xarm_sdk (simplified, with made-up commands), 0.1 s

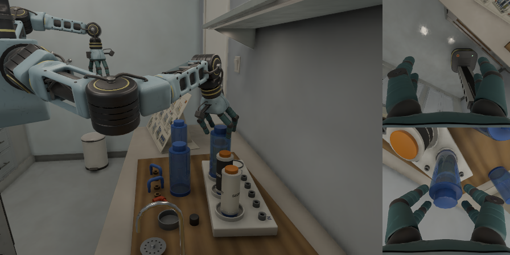R 522 -433 213, 37 6 -93, -20 98 -2, 63, tips 18 -39 131, 19 40 131, -19 39 131, -19 -39 131. L 448 319 325, 0 0 -100, 0 -100 0, 112, tips 19 66 131, 19 -66 131, -19 -66 131, -19 66 131. Base. Camera -50 -930 470, 63 71 -32, 74 -67 0
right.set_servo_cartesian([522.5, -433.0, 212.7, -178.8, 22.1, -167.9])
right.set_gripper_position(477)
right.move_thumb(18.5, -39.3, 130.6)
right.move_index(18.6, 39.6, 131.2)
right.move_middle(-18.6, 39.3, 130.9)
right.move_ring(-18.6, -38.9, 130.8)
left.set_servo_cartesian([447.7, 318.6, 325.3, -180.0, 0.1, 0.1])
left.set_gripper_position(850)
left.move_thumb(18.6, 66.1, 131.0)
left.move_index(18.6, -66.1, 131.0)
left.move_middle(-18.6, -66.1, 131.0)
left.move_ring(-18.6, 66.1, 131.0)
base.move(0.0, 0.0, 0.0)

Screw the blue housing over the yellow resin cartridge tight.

right.set_servo_cartesian([509.1, -434.6, 231.7, -173.0, 11.1, -136.6])
right.set_gripper_position(384)
right.move_thumb(18.5, -32.3, 130.6)
right.move_index(18.6, 29.5, 130.2)
right.move_middle(-18.6, 28.3, 129.9)
right.move_ring(-18.6, -27.9, 129.8)
left.set_servo_cartesian([447.5, 318.9, 325.2, -180.1, 0.1, 0.1])
